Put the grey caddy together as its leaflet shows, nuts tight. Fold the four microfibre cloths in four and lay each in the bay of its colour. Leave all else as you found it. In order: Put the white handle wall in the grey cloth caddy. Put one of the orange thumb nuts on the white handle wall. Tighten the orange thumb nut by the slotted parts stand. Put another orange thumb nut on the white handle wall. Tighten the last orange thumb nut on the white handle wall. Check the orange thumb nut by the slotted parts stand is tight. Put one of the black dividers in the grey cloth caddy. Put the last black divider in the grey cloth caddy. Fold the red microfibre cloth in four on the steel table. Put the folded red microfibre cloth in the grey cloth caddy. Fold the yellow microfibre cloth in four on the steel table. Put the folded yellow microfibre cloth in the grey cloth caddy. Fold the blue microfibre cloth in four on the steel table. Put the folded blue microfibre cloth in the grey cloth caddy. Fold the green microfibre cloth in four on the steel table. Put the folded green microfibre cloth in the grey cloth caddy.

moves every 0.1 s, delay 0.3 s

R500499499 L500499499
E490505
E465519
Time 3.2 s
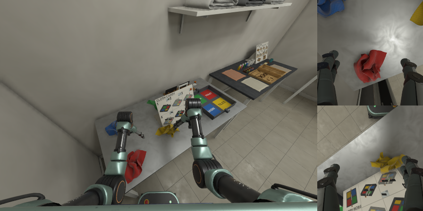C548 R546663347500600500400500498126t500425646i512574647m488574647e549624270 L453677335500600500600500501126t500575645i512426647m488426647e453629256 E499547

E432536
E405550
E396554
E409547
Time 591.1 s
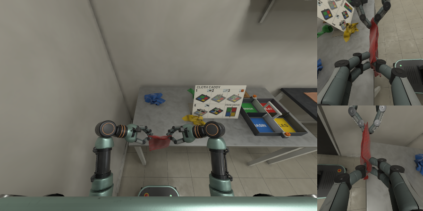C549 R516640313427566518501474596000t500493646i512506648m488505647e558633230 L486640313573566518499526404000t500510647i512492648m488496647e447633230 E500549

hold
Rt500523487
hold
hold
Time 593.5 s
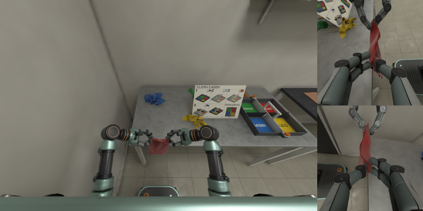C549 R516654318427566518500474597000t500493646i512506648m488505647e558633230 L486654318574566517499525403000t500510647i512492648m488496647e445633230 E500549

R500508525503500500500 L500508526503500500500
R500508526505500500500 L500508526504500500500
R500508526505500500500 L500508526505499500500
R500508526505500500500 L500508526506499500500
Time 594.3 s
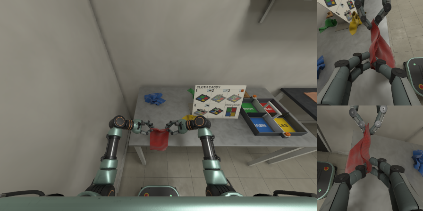C549 R516662339426564522500467594000t500493646i512506648m488505647e559632245 L487662339574564522500533406000t500510647i512492648m488496647e444632245 E500549

R500510519508501499500 L500510520508499500500
R500507515506501500500 L500507515506499500500
R500503508 L500503507
hold
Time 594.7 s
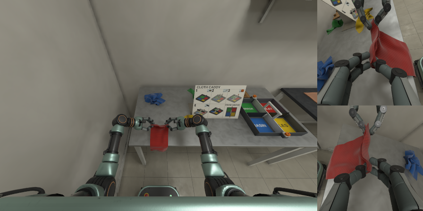C549 R516668350427561530500456590000t500493646i512506648m488505647e559631252 L487668350574560530500545410000t500510647i512492648m488496647e443630253 E500549

R500499499501500500500 L500499499
hold
hold
hold
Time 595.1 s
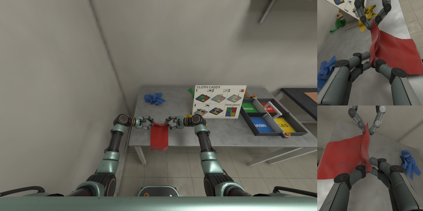C549 R516669352427560532500453588000t500493646i512506648m488505647e559630254 L487669352574560532500547412000t500510647i512492648m488496647e443630254 E500549

hold
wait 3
R501502508502500500500 L500502509503500501500
R501506518503500499500 L499505519505501501500
R501508525505500499500 L499507525505501501500
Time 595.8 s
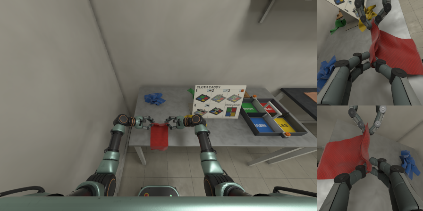C549 R516669352427560532500453588000t500493646i512506648m488505647e559630254 L487669352574560532500547412000t500510647i512492648m488496647e443630254 E500549

R500509525505500500500 L499508525505500501500
R501509523505500500500 L500509523505499500500
R501508520505500500500 L500508520505500500500
R501504512 L500504512503500500500
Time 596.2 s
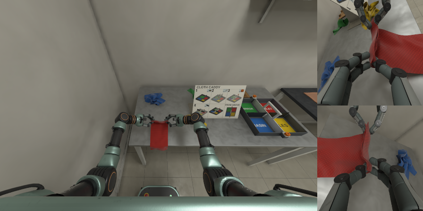C549 R516671360427559535500449586000t500493646i512506648m488505647e559629259 L486671360573559534499552414000t500510647i512492648m488496647e443628260 E500549

R500501504 L500501504
hold
hold
hold
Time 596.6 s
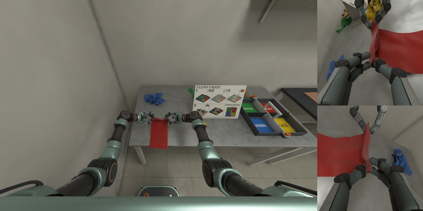C549 R516674367427556538500444583000t500493646i512506648m488505647e559625266 L486674367573557538499556417000t500510647i512492648m488496647e442625267 E500549

hold
hold
hold
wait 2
R499500492501501499500 L499500493502500500500
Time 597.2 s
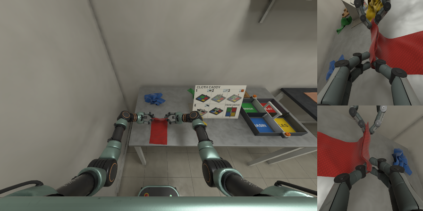C549 R516674367427557538500444583000t500493646i512506648m488505647e559625267 L487674367573557538499556417000t500510647i512492648m488496647e443625267 E500549

R499501484503501499500 L499501485503499501500
R498502477504501499500 L498503478504499501500
R498502474505501499500 L498503475505499500500
R498504473505501499500 L497506475506499500500
R498507474505500500500 L498509476506499500500
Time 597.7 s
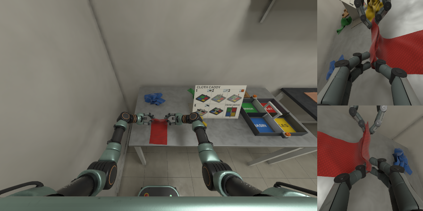C549 R516675363428557540500443582000t500493646i512506648m488505647e558628259 L486675364572556540499558419000t500509647i512492648m488496647e443628260 E500549

R498510475506500500500 L498512477506500500500
R498513476507500500500 L498514478507500500500
R498515476508500500500 L498514478507500500500
R498514477508500500500 L498514478507500500500
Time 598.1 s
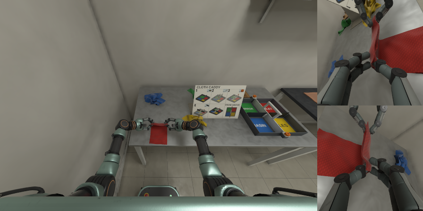C549 R515677354429554544500437578000t500493646i512506648m488505647e557632248 L485678355572553545500564423000t500509647i512492648m488496647e443631249 E500549

R498515476508500500500 L498514478508500500500
R498515478508500500500 L498515478508500500500
R498516478508500500500 L498515478508500500500
R498516477509500500500 L498516478509500500500
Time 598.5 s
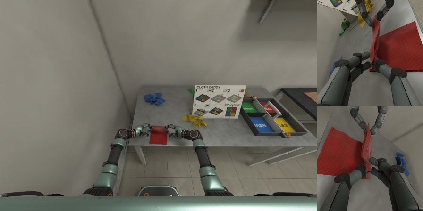C549 R514684344429549550500429570000t500493646i512506648m488505647e557633237 L485684346572549550500572430000t500509647i512492648m488496647e442633239 E500549

R499515477509500500500 L499514478509500500500t500474485
R499515477509500500500 L499514478509500500500
R500511480508500500500 L500511481507500500500
R500509484506500500500 L500508485505500500500
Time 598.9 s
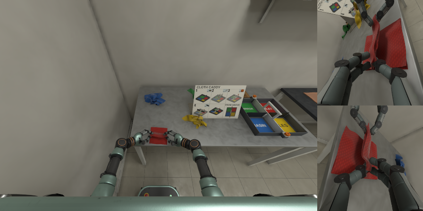C549 R514690336429543556500421561000t500493646i512506648m488505647e556633229 L484690338572542555500580439000t500509647i512492648m488496647e442633232 E500549

R500504492 L500503493503500500500
hold
hold
L500499499
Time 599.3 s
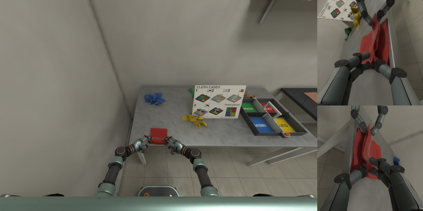C549 R513695329429537560500415553000t500493646i512506648m488505647e556633225 L484695331572537559500585447000t500509647i512492648m488496647e441633228 E500549

hold
hold
hold
L501499498
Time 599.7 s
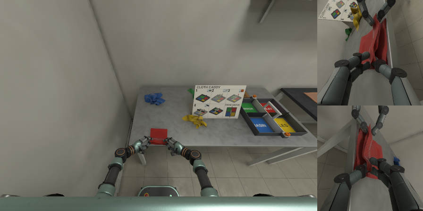C549 R513695328429537560500415553000t500493646i512506648m488505647e556633225 L484695331572537559500585447000t500509647i512492648m488496647e441633228 E500549

hold
hold
hold
R500498499t500521488i500482491m500485492 L500499499499500500500t500476487i500518491m500515492
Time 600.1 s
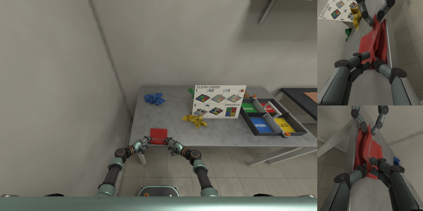C549 R513695328429537560500415553000t500493646i512506648m488505647e556633225 L484695331572537559500585447000t500509647i512492648m488496647e442633227 E500549

R500498498499499500500t500512493i500490494m500491495 L500498499t500485492i500511494m500508496
R500497498498499501500t500497498i500503498m500504499 L500497499498500499500t500500497i500498498m500495499
R501497499498499501500t500498500i500502499m500502500 L500497498497500499500t500500499i500500499m500497500
R500497499498500500500t500489500i500510499m500511500 L499497498497500500500t500509499i500491499m500489500
R500498498498500500500t500489500i500510500 L499498498498500500500t500510499i500491499m500488500
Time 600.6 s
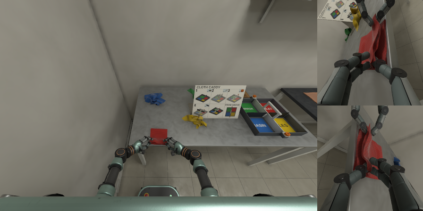C549 R513694328428538559500416555000t500493645i512507647m488506647e556633225 L484694330572538558500584446000t500509647i512492647m488494647e442633227 E500549

Rt500493500i500507500m500507500 L500498499499500500500t500508499i500493500m500492500
R500499499 Lt500502500i500497500m500497500
Lm500501500
Li500501500
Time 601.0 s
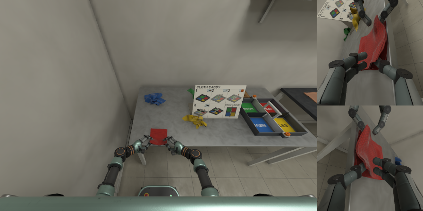C549 R513694328428539557500418557016t500482645i512516646m488516647e556633225 L484694330572539557500582443017t500518645i512484646m488483646e441633227 E500549

Lt500499500
hold
hold
L500499500
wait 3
R507498496497500500500t500498500i500502500m500502500 L492498495497500500500t500502500i500498500m500498500
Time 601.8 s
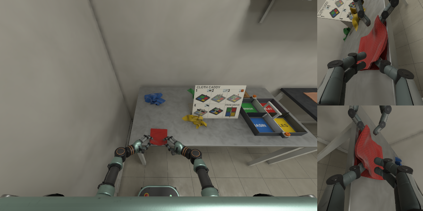C549 R513694328428539557500418557016t500483646i512516646m488516647e556633225 L484694330572540557500582443016t500517645i512484646m488484646e441633227 E500549

R513496493493500500500 L486496491494500500500
R516492491490500499500 L483492490491500501500
R515488492489501499500 L486488492489500501500
R511484495489501499500 L490484496489499501500
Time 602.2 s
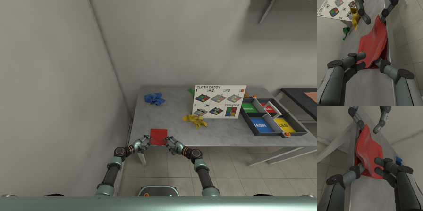C549 R516693327428542556500420560019t500481646i512517646m488517647e558633223 L481693329572542555500580440018t500519645i512483646m488483646e439633225 E500549

R507482499489501499500 L494482498489499501500
R504483500490501499500 L496484499491499501500
R502487499493501499500 L497487500493499501500
R501492499496501499500 L499493499496499501500
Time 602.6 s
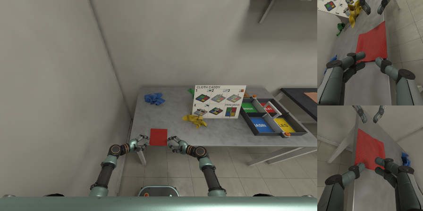C549 R521688325429551549500431572020t500481646i512518646m488518647e562632221 L477688327571551549500569428020t500519646i512482646m488482646e436632223 E500549

L500496499
hold
hold
R498499502499500501500t500496500i500504500m500504500 L496495498500501504500
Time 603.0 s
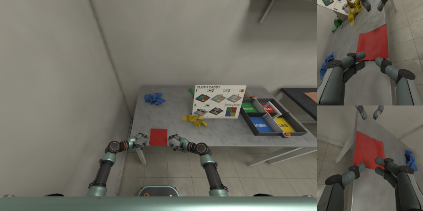C549 R521685325431556546500436577020t500481646i512518646m488518647e562632221 L476685327570555546500564423020t500519646i512482646m488482646e436632223 E500549

R496499505497499501500t500488500i500513500m500513500 L491491497500502509500
R495499507495499501500t500481500i500519500m500520500 L487487496500503514500
R494499509494500501500i500516500 L485485496501503516500
R493499509493500501500 L484484495501503517500
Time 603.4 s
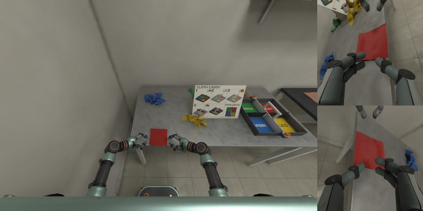C549 R521685326430556545500438578028t500477646i512522647m488522647e561632223 L474683326567559545495564423020t500519646i512482646m488482646e435632222 E500549

R493499509493499501500 L484484494500503518500
R493499509494499501500 L485484495500503518500
R493499509494499501500 L485485496500503517500
R493499509494500501500 L484485495500505516500
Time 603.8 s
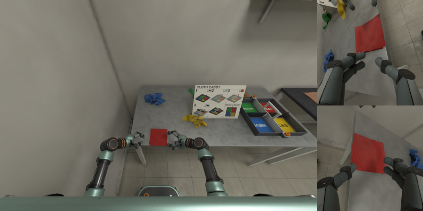C549 R518685330429559539501445584058t500462646i512537647m488537647e560633229 L467678325553573543477561424020t500519646i512482646m488482646e436632220 E500549

R494499509494500501500 L485486494500507515500
R494499509493499501500 L486487494500510514500
R493499509493499501500 L486489493500512512500
R493499510494499501500 L486489493499513511500
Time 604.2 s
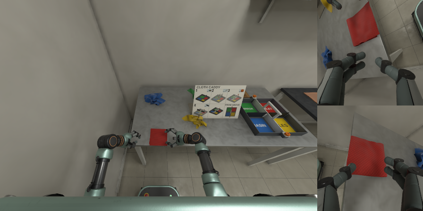C549 R515685333428561534501453588059t500461646i512537647m488538647e558633236 L461672323538584540458554427020t500519646i512482646m488482646e438632220 E500549

R493500510494500501500 L486489492499514511500
R493499509494500501500 L486489493499514512500
R493499509493500501500 L487489492499514512500
R494499509493499501500 L487489492499514511500
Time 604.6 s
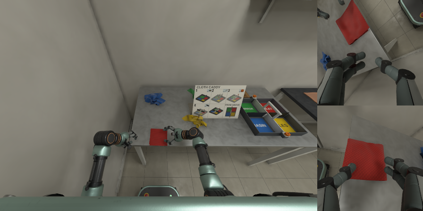C549 R512685338427562527501461592059t500461646i512537647m488538647e556632244 L455668320530589533438545436020t500519646i512482646m488482646e435632223 E500549

R494501509494499500500 L487489492499514511500
R493505507494500500500 L486489493499514511500
R492508505493500500500 L486489493499514511500
R492509504493500500500 L486489492499513512500
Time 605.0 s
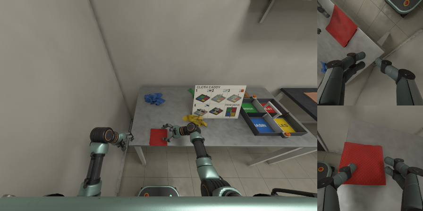C549 R509685341426564520500470595059t500461646i512537647m488538647e555631252 L449664317521594527420533450020t500519646i512482646m488482646e433632225 E500549

R492508505494500500500 L487489492499513512500
R492509505494500500500 L488489492499514511500
R493509504494500500500 L488490493499513510500
R494508503495500500500 L489491493500511509500
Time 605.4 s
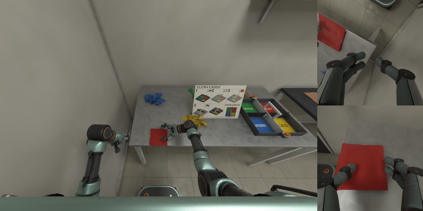C549 R506689344425565514500479598059t500461646i512537647m488538647e553628259 L443660314510597523408518466020t500519646i512482646m488482646e434633227 E500549

R495505502496500500500 L491493495500508507500
R497502501 L495496496499505505500
hold
hold
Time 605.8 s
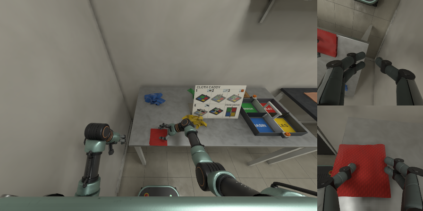C549 R503693345425566509500487599059t500461646i512537647m488538647e552626265 L438656311502598521402506481020t500519646i512482646m488482646e434633227 E500549

hold
R500503499
R501507499500500499500
R501508500
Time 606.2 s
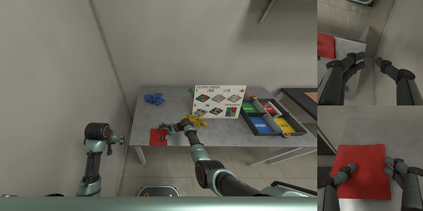C549 R503693345425566509500487599059t500461646i512537647m488538647e552625266 L438656311500598520401504483020t500519646i512482646m488482646e435633227 E500549

R501508499
R501505499
hold
hold
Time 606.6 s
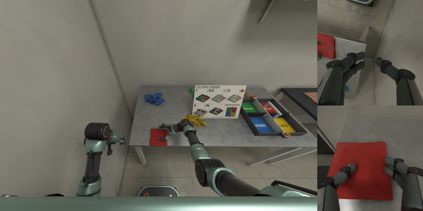C549 R503696346426567509500487599059t500461646i512537647m488538647e552625267 L438656311500598520402504483020t500519646i512482646m488482646e435633227 E500549

hold
R507499498
R514499497m500499500
R521499496499499500500
R524499495
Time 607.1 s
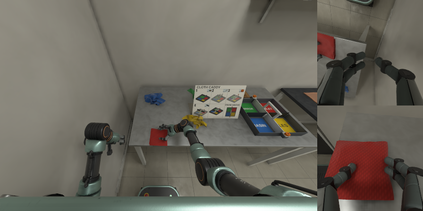C549 R504697345426567509500487599059t500461646i512537647m488538647e552625268 L438656311500598520402504483020t500519646i512482646m488482646e435633227 E500549

R526499495500499500500
R526500494
R527499495500499500500
R526499495
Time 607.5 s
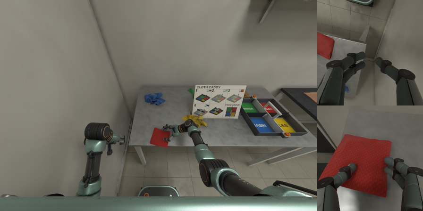C549 R513697344426567507499488599059t500461646i512537647m488538647e558626266 L438656311500598520402504483020t500519646i512482646m488482646e435633227 E500549

R527499495500499500500
R526499494
R526499495500499500500
R526499495
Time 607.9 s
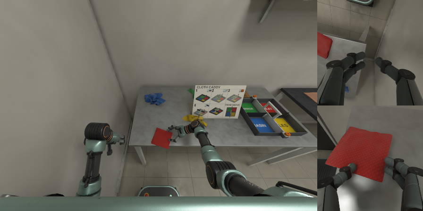C549 R524697342426567507498488599059t500461646i512537647m488538647e564626265 L438656311500598520402504483020t500519646i512482646m488482646e435633227 E500549

R525499495500499501500
R526500495
R527499495500499500500
R525498495
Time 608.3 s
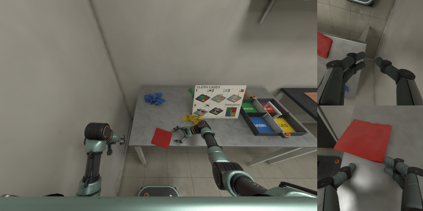C549 R535697340426567506497488599059t500461646i512537647m488538647e571626265 L438656311500598520402504483020t500519646i512482646m488482646e435633227 E500549

R520499495500499500500
R516500496
R508499498500499500500
hold
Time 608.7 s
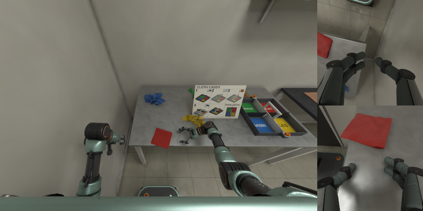C549 R544697339426567505496488599059t500461646i512537647m488538647e575625264 L438656311500598520402504483020t500519646i512482646m488482646e434633227 E500549

hold
R500499499
R500498499500501500500t500504500i500496500m500496500
R498495499500505500500t500505500i500495500m500495500
R494492498501509500500t500505500i500495500m500495500
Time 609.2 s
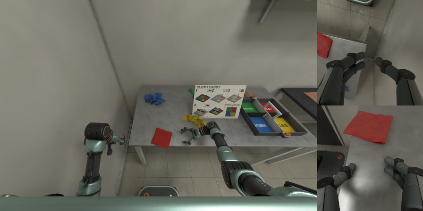C549 R547697338425566504495488599059t500461646i512537647m488538647e578624265 L438656311500598520402504483020t500519646i512482646m488482646e435633227 E500549

R491489497502513499500t500505500i500495500m500495500
R489486497502516500500t500505499m500496499
R489484497502517500500t500502500m500497500
R487485498502517500500t500507499i500494499m500494499
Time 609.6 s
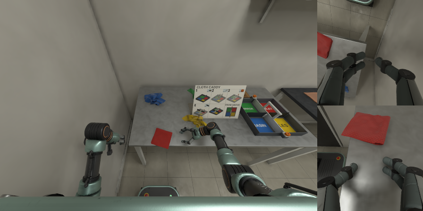C549 R545695338426567511504488599050t500466646i512533647m488533647e578627256 L438656311500598520402504483020t500519646i512482646m488482646e434633227 E500549

R476489499502513500500t500500501i500499500m500499500
R464494499501508501500t500499500
R455497500
R451499500
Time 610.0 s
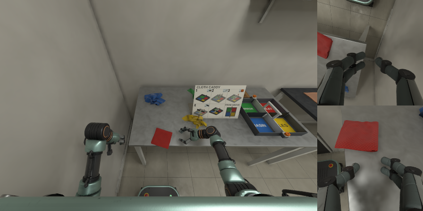C549 R542690338431567527524485596043t500470645i512530646m488529646e577630246 L438656311500598520402504483020t500519646i512482646m488482646e435633228 E500549

R449501500
R451504499
R465511499
R479516499
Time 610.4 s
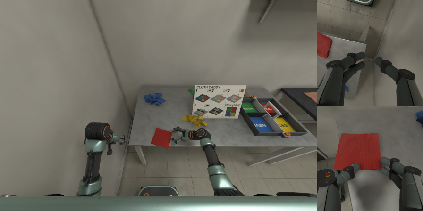C549 R522689339432566533531485594043t500469645i512529647m488529646e559633242 L438656311500598520402504483020t500519646i512482646m488482646e435633228 E500549

R492513498
R498505499
hold
hold
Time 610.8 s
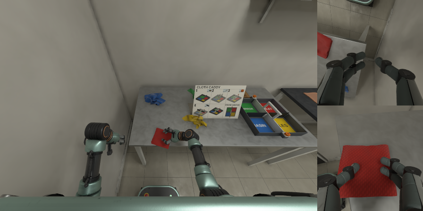C549 R510694339432566533531485594043t500469645i512529647m488529646e552632243 L438656311500598520402504483020t500519646i512482646m488482646e435633228 E500549

R500502499
R501506499
R501508499
R501507499
